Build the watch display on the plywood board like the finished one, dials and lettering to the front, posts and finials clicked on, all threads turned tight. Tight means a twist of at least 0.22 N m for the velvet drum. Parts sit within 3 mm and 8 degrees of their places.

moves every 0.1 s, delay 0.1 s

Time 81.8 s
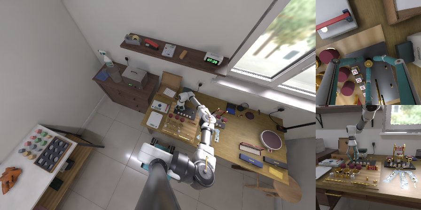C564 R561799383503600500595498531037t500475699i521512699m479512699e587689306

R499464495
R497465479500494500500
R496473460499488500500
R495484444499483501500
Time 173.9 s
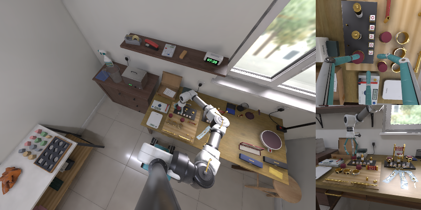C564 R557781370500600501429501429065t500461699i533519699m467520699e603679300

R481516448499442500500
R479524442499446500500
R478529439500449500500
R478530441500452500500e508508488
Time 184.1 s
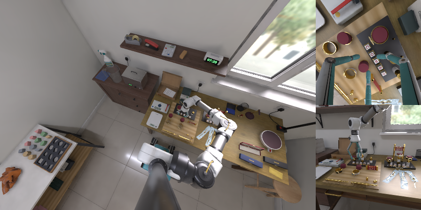C564 R567788358500600500598500521062t500462699i532519699m468519699e612677293

R507519465499449500500
R504519475499464500500
R501514487500480500500
R500507495500491500500
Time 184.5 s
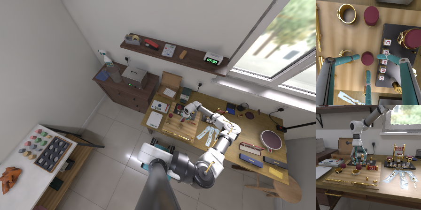C564 R569795347500600500571500570062t500462699i532519699m468519699e617678287

hold
R499500499
hold
hold
R499505499
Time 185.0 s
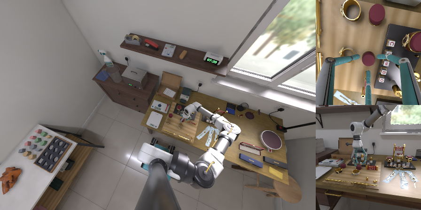C564 R570796347500600500568500573062t500462699i532519699m468519699e617679286

R499511499
R499516499
R499516499e495507502
R499511500
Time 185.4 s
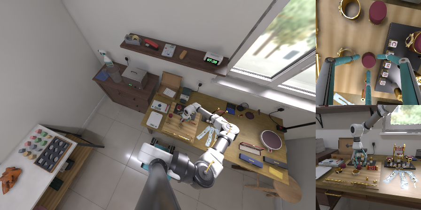C564 R570800346500600500568500573062t500462699i532519699m468519699e616680287

hold
hold
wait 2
Rt500504500i496497500m504498500
hold
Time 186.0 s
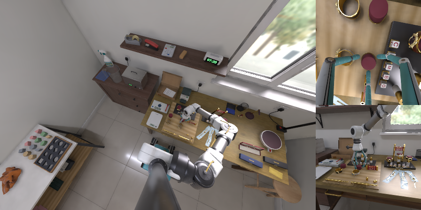C564 R570803347500600500568500573062t500462699i532519699m468519699e615682287

Rt500504500
Rt500504500i496498500m504498500
Rt500504500i496498500m504498500
Rt500504500i496498500m504498500
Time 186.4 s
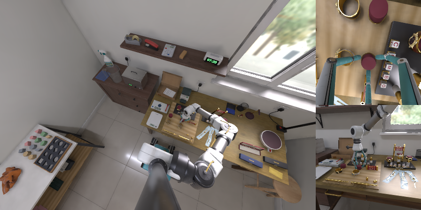C564 R570803346500600500568500573053t500467699i528516699m472517699e615682287

Rt500504500i496498500m504498500
Rt500504500i500501500m499500500
Rt500501500i498499500m501499500
Rt500505499i491495498m509495498
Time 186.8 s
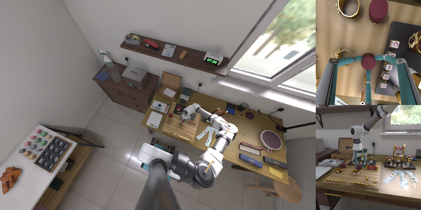C564 R570803347500600500568500573047t500472699i526515700m474516699e615682287

Rt500511497i483489495m517490495
Rt500514496i480488494m521488494
Rt500514496m519489494
hold
hold
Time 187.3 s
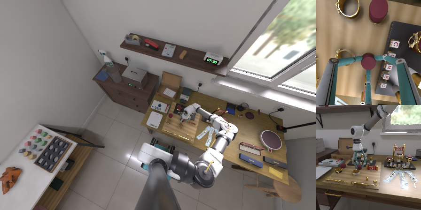C564 R570803346500600500568500573043t500473699i524514699m476514699e615682287

hold
R500492500
R502484501500499500500
R507469505500497500500
R514458509500494500500
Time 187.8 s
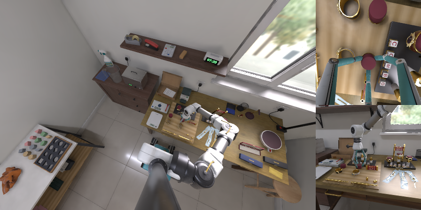C564 R570800347500600500568500574043t500473699i524514699m476514699e616681287

R524454515500487500500
R534458520500480500500
R542467525500473500500
R548474529500469500500
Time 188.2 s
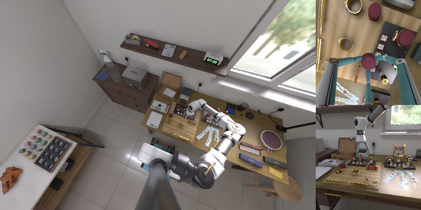C564 R579786352500600500555500584043t500473699i524514699m476514699e620673285

R550479531500466500500i481488493m519490494
R549483530500466500500
R539492524500472500500
R527501517500481499500
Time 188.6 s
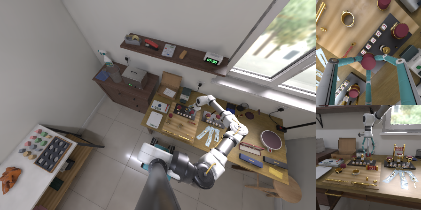C564 R596779362500600500519500598043t500473699i524514699m476514699e621670285

R514505508500489499500
hold
R500500500
hold
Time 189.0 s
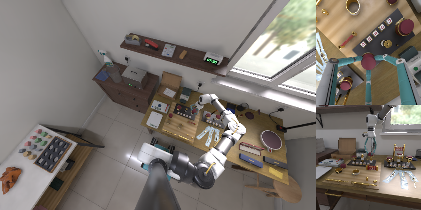C564 R601781366500600499506501600043t500473699i524514699m476514699e619671286

hold
R499500499
R499502499
R499504499
R498505500501500500500
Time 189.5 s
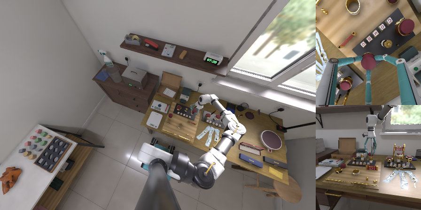C564 R602781366500600500506500600043t500473699i524514699m476514699e619671286

R499505500
R499504500
R499504499
R498505499
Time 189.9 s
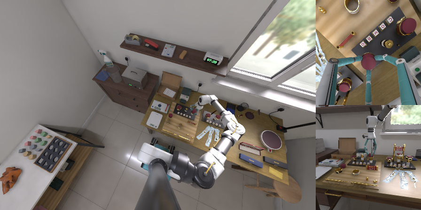C564 R602783366500600500506500600043t500473699i525514699m476514699e619673286

R498504499
hold
hold
R499500499500503499500
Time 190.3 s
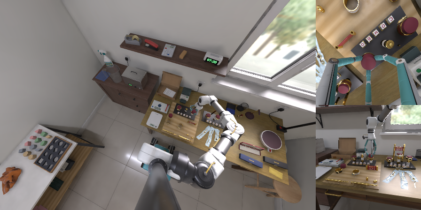C564 R601785366500600500506500600043t500473699i525514699m476514699e619673286

R499500499500520500500
R499500499500539500500i480490494
R498500499500554500500
R498500499500559500500
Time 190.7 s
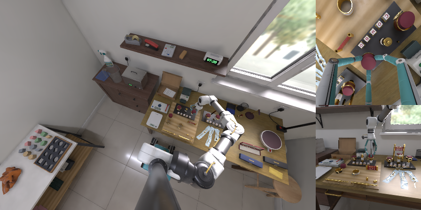C564 R602785366500600500525500597043t500473698i525514699m476515699e619674287

R498500499500561500500
R498500499500562500500
R498500499500562500500
R498500499500562500500
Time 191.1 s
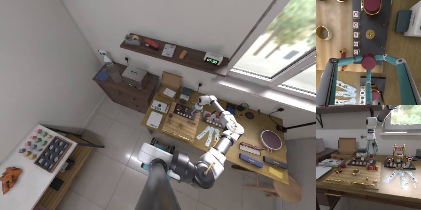C564 R601785366500600500581500558043t500473698i525514699m476515699e619674287

R498500499500561500500
R499500499500562500500
R499500499500562500500
R499500499500562500500
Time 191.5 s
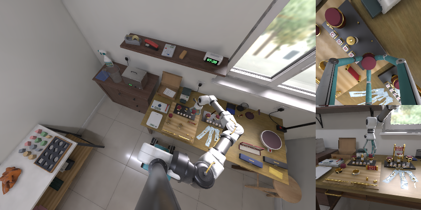C564 R601785366500600500600500490043t500473698i525514699m477515699e619674286

R498500499500562500500
R498500499500561500500
R498500499500561500500
R499500499500562500500
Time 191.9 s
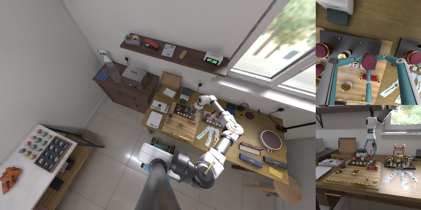C564 R601785366500600500569500427043t500473698i525514699m477515699e618675286

R499500499500562500500
R499500499500562500500
R499500499500561500500i479491494m517489495
R499500499500561500500
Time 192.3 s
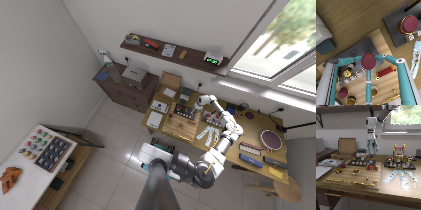C564 R601785366500600500504500400043t500473698i525514699m477515699e618676286

R499500499500562500500
R498500499500562500500
R498500499500562500500
R498500499500561500500
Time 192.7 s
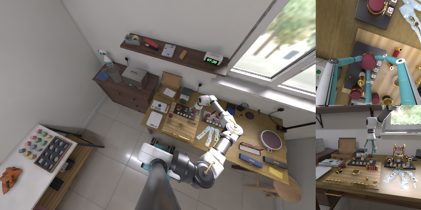C564 R602785366500600500437500422043t500473698i525514699m476514699e618676286

R499500499500561500500
R499500499500562500500
R499500499500562500500
R499500499500562500500
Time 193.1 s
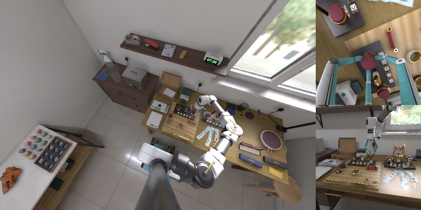C564 R602785366500600500401500483043t500473698i524514699m476514699e618677286

R498500499500561500500
R498500499500561500500
R498500499500561500500
R499500499500561500500
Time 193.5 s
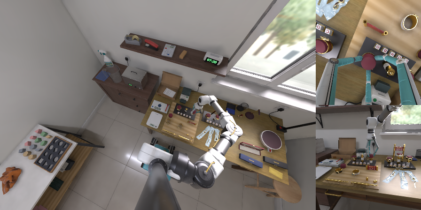C564 R602785366500600500415500552043t500473698i524514699m476514699e618678285

R499500499500546500500
R499500499500526500500
hold
hold
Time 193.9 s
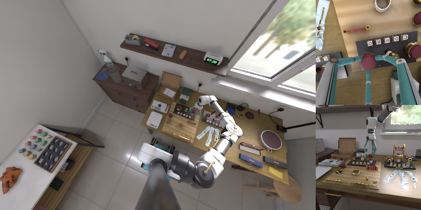C564 R602785366500600500455500590043t500473698i524515699m476514699e618678285

hold
Ri480489494m519490494
R499499499
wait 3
Rt500509498i486492496m513493496
R499500500t500503499i496498499m504498499
R499500500500498500500t500499500i501500500m499500500
R499500500500493500500t500499500i501501500m499501500
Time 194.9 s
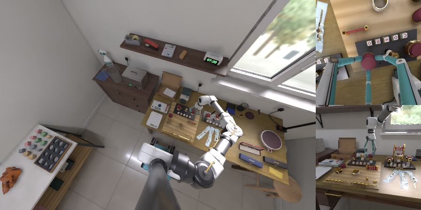C564 R602785366500600500457500590044t500472698i525515699m475515699e618678285

R499500500500474499500t500498500i501501500m499501500
R499499500500454499500t500498500i502501500m498501500
R498499500500438499500t500497500m498501500
R498498500500432500500t500499500i502501500
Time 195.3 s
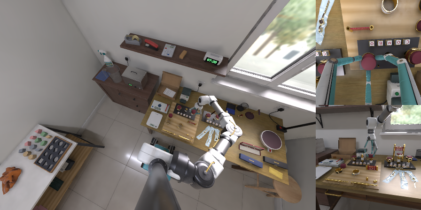C564 R602786366500600500443500582048t500470698i526516699m474516699e618678285

R498498500500430500500t500498500m499501500
R499498500500430500500t500498500i501500500m499501500
R499498500500429500500t500498501
R498499499500429500500i501500500
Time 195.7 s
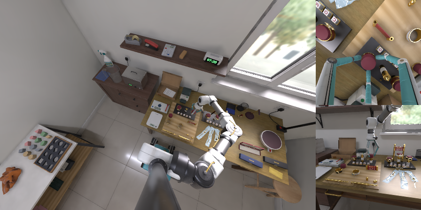C564 R601786366500600500400500508053t500467698i528517699m472517699e618678285

R498499499500429500500
R498499499500429500500
R498498499500430500500
R498498499500430500500
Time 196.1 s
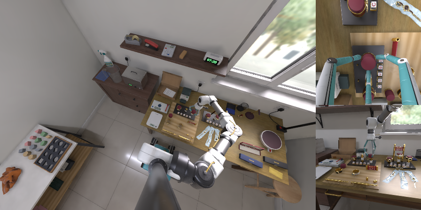C564 R601786366500600500427500432055t500466699i529517699m471517699e618678285

R498498499500430500500e500496501
R498499499500429500500
R498499499501429500500
R499499499501429500500
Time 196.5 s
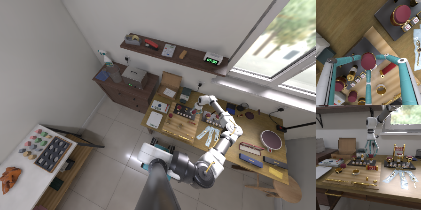C564 R601785366500600500490500400055t500466699i529517699m471517699e618677286

R499498499501429500500
R499498499500429499500
R499499499500430499500
R499499499500430499500
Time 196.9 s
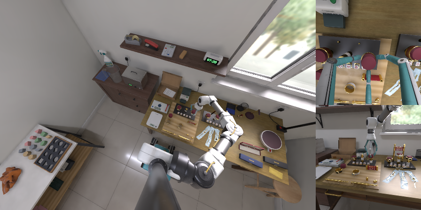C564 R601786366500600500574500433055t500466699i529517699m471517699e618677286

R499499499500430500500
R499498499500429500500
R499498499500429500500
R499499499500429500500
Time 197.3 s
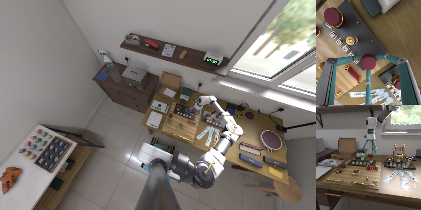C564 R601786366500600500600500509055t500466699i529517699m471517699e618676285

R499499499500429500500
R499499499500433499500
R499498499500453499500
R499498500500475500500
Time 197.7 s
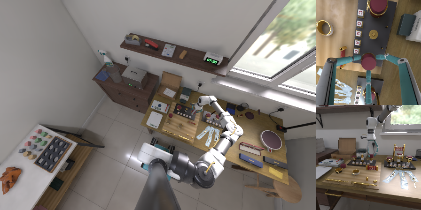C564 R601786366500600500561500579055t500466699i529517699m471517699e619676285

R499498500500491500500
hold
R499499499
hold
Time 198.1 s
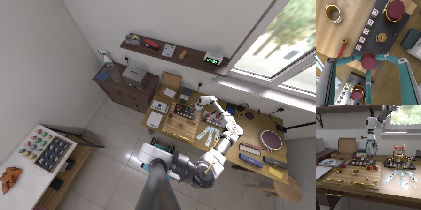C564 R601786366500600500542500591055t500466699i529517699m471517699e619676285

Rt500505500i496498500m503498500
hold
R499499499500501500500t500505500i496498500
R498498499500502500500t500505500i496498500m503498500
R499498499500514500500t500499500i501500500e499499503
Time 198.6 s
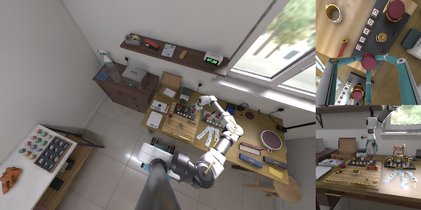C564 R601786366500600500542500591047t500471699i526516699m474515699e619676285

R498498499500534500500t500501500i500499500m499500500
R498499500500552500500t500506498i492495498m506495498
R498499500500562500500t500513497i484491496m513491496
R498499500500565500500t500516496i479489494m519489495
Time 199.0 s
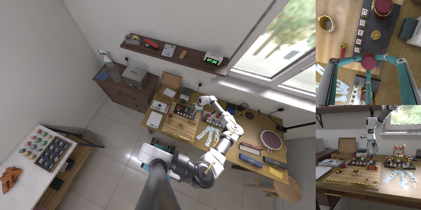C564 R601786366500600500568500573046t500472699i527514699m475515699e619676286

R499498499500566500500t500515496i480490494
R499498499500566500500
R499498500500566500500
R499499500500566500500i479491494
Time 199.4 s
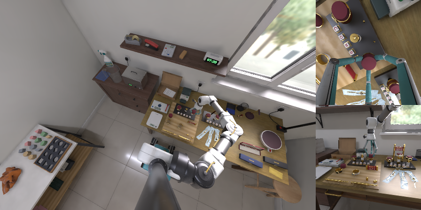C564 R601786366500600500600500506043t500473699i526513699m476514699e618676285

R499498500500566500500
R499498499500566500500
R499498499500567500500e500499501
R499498499500567500500
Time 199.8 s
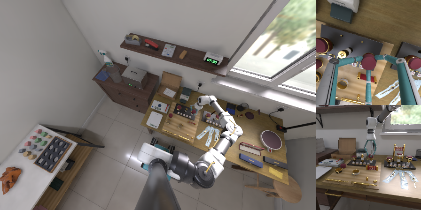C564 R601786366500600500575500434043t500473699i526514699m476514699e618677285

R499498499500567500500
R499498499500566500500
R499498499500566500500
R499498499500566500500
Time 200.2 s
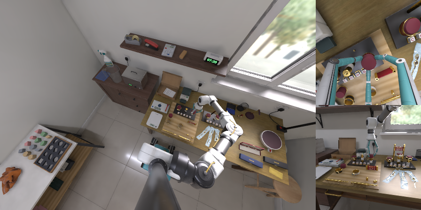C564 R601785366500600500507500400043t500473699i526513699m476514699e618677285

R499498499500566500500
R498498499500566500500
R498498499500566500500
R498498499500567500500
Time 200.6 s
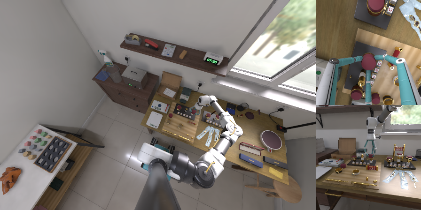C564 R601785366500600500436500423043t500473699i526514699m476514699e618677285

R498498499500567500500
R498498499500567500500
R498498499500566500500
R498498499500566500500
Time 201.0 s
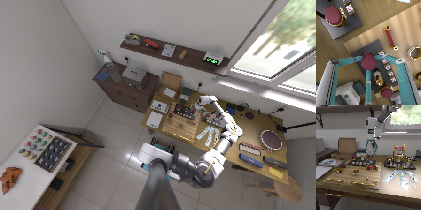C564 R601786366500600500400500491043t500473699i526514699m476514699e618678285

R498498499500566500500e499500501
R498498499500566500500
R498498499500566500500
R498498500500555500500i480491494m519490494
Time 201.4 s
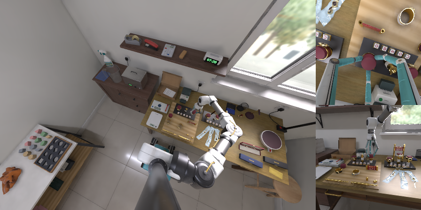C564 R601786366500600500422500563043t500473699i525514699m476514699e618678285

R498498500500534500500
hold
R499498500500505500500
hold
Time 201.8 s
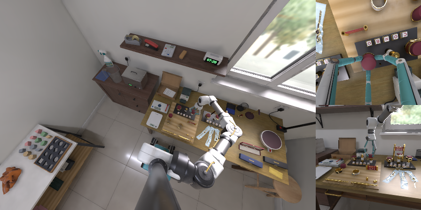C564 R601786366500600500461500592043t500473699i525514699m476514699e618679285

hold
Rt500511498i484493496m514493496
R498498500500499499500t500504499i495498499m505498499
R498498500500498499500t500499500i501500500m499500500
R499498500500493500500t500499500i501501500m499501500
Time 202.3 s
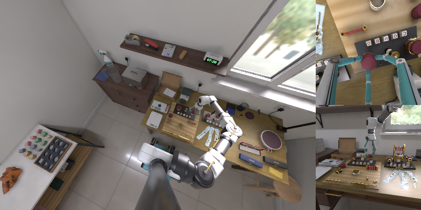C564 R601786366500600500462500592044t500473699i526514699m475514699e618679285

R499498500500475500500t500499500i501501500m499501500
R499498500500455500500t500498500i502501500m498502500
R499498499500440500500t500497500i503502500m497502500
R499499499500434500500i502501500m498501500
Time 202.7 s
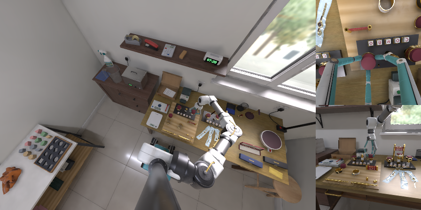C564 R601786366500600500441500581049t500470699i527515699m473515699e618678285

R499499499500432499500t500498500i501501500
R499499500500431499500
R498498500500431499500t500499500i500501500m499501500
R498498500500432500500t500499500
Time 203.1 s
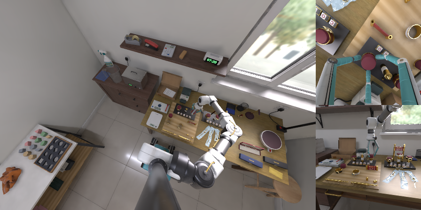C564 R601786366500600500401500515053t500467699i529516699m471516699e618678285

R498499499500432500500
R498499499500432500500
R498499499500432500500e500496501
R498498499500432500500
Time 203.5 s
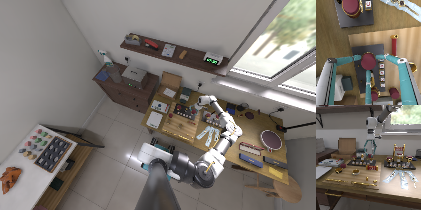C564 R601786366500600500420500440055t500466699i529517699m471517699e618678285

R498498499500431499500
R498499499500431499500
R499499499500432500500
R499499499500432500500
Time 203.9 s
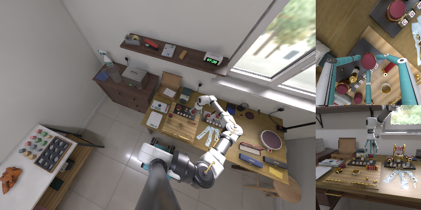C564 R601786366501600500488500401055t500466699i529517699m471517699e618677286

R499499499500432500500
R499498499500432500500
R499498499500432500500
R499498499500431500500
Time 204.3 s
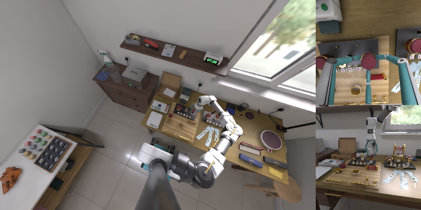C564 R601786366500600500563500422055t500466699i529517699m471517699e618677286

R499499499500431500500
R499499499500431500500
R499499499500432500500
R499498499500432500500
